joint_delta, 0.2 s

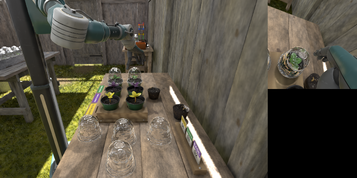R joints 30 70 -48 122 61 -48 10, 447 -191 218, 0 2 -100, 79 62 1, 96, tips 15 -19 119, 21 111 122, 4 110 124, -12 110 120, -28 111 98. Torso joints 853. Base. Camera 153 -1007 470, 31 85 -43, 94 -34 -1

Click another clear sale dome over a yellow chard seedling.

R436588507509495591532500t500503501i500496502m500497501r500498501l500495503 B500500500
